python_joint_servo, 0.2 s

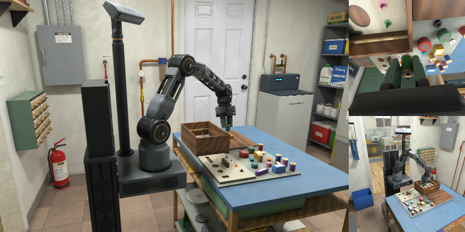R joints -25 25 97 -16 63 117, 492 149 171, 3 -26 -97, 99 10 1, 25. Torso joints 470. Base. Camera -107 -965 561, 25 93 -26, 96 -26 -1
arm.servo_j([-0.434, 0.435, 1.699, -0.280, 1.102, 2.040])
arm.gripper.move(0.025)
torso.move(0.470)
base.move(0.000, 0.000, 0.000)

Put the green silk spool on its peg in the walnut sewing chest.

arm.servo_j([-0.507, 0.397, 1.775, -0.257, 1.107, 2.184])
arm.gripper.move(0.001)
